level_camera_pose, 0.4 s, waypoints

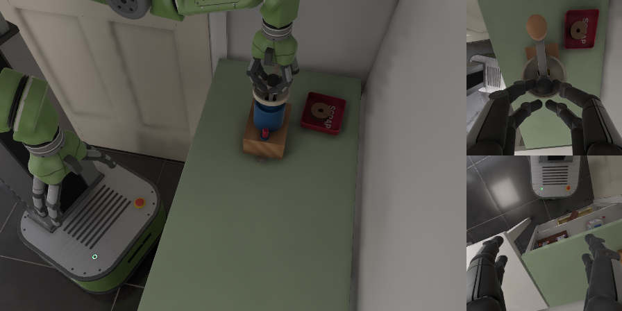R -302 682 365, 0 100 0, 53 0 85, 126, tips 18 -74 147, 18 74 147, -18 74 147, -18 -74 147. L 83 687 636, 0 100 0, 93 0 -37, 22, tips 19 19 147, 18 -19 147, -18 -10 144, -18 10 144. Base. Camera 918, 0 84 54, 100 0 0
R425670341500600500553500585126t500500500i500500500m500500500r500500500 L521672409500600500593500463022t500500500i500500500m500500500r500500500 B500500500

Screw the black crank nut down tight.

R424670341500600500553500585126 L518672411500600500540500408007t499493498i500511496r500499500
